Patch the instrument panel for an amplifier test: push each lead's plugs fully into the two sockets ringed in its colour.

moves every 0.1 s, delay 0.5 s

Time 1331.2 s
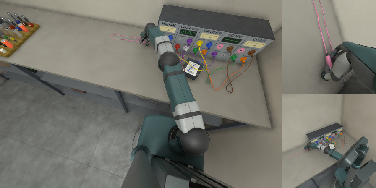C566 R511670447519598510454500589017t517525606i517569607m506543574e535602332

hold
Rt500505500i500496501
hold
Ri500495500
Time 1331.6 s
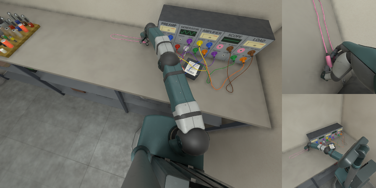C566 R511670447519598510454500589017t517525606i517569607m506543574e535602332

Ri500495500
Ri500495500
hold
Rt500501499i500497499m500500499
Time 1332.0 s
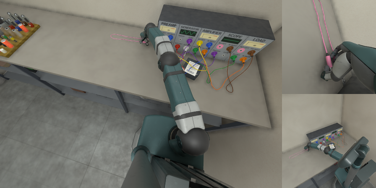C566 R511670447519598510454500589016t517526606i517569608m506543574e535602332

Rt500506497i501493496m500500497
Rt501510495i502490494
Rm500500497
Rt501508498i501493499m500500497
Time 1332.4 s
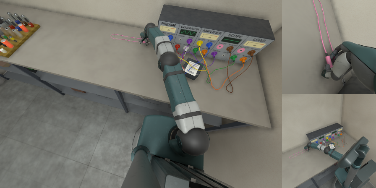C566 R511670447519598510454500589009t517530606i518564608m506543574e535602332

Rt501503500i500497501m500500497
R500499500501498498500t501502500i500498501m500500497
R500500500503493495500t501501500i500499500m500500497
R500500500505488491500t500500499i500499500m500500497
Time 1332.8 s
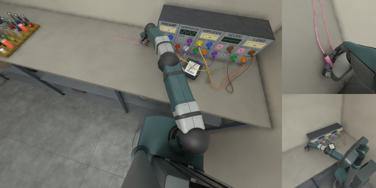C566 R511670447519598510454500589004t517532605i519559605m507543572e535602332

R500500500506486490500t500499500i500499500m500501498
R500500500507487490500m500501500
R500500499508487490500
R500500499509487490500m500500502
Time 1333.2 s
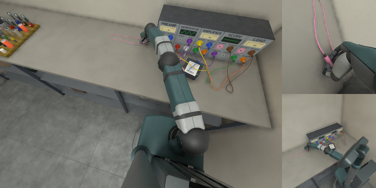C566 R511670447520597511453500588003t517533606i518559607m507543568e535602332

R500501499509488490500t500502499i500498499
R500501500508491492500t500501499
R500500500505495496500i500498500m500500502
hold
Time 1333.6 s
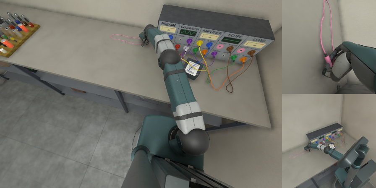C566 R512669447530593524438500578005t518532606i518560607m507544566e535596331

hold
R500501500m500500501
R500502500t500503499i501497498
Rt500505498i501494497m500500499
